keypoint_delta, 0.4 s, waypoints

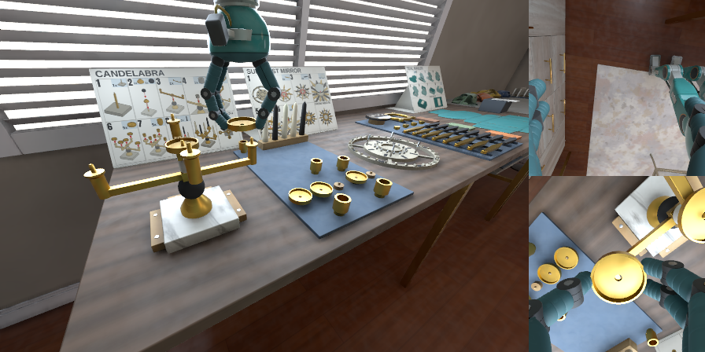R -37 84 339, -1 100 -1, -98 0 17, 43, tips 0 -30 145, 12 30 146, -12 30 146. L -452 -118 -257, 0 100 0, 83 0 56, 126, tips 0 75 145, 12 -74 147, -12 -74 147. Base. Head -34 30. Camera 279, 0 50 87, 100 0 0

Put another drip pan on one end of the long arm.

R357485456486500512513500489t500521493i500483495m500482495 L500500500500500500500500500 B500500500
